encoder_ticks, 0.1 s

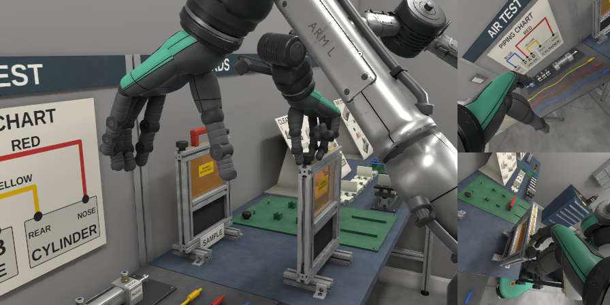R joints 133 -10 -114 70 130 -116 168, 401 42 280, 0 0 -100, -21 -98 0, 39, tips 15 20 125, 24 74 126, 6 73 126, -10 40 66, -21 39 59. L joints 11 78 40 109 83 -102 12, 380 460 359, 0 0 -100, -100 0 0, 96, tips 15 12 123, 21 -106 124, 4 -106 125, -13 -107 122, -28 -104 102. Torso joints 294. Base. Camera 105 806 465, 51 -83 -21, -85 -52 -2
3560,1936,746,2848,3523,734,3957,39,15,20,125,24,74,126,6,73,126,-10,40,66,-21,39,59,2179,2934,2500,3292,2993,884,2180,96,15,12,123,21,-106,124,4,-106,125,-13,-107,122,-28,-104,102,294,0,0,2048

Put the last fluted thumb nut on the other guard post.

3590,1928,728,2839,3549,733,3936,48,15,15,125,24,79,126,6,78,126,-10,40,66,-21,39,59,2178,2930,2502,3294,2990,883,2179,96,15,12,123,21,-106,124,4,-106,125,-13,-107,122,-28,-104,102,295,0,0,2048
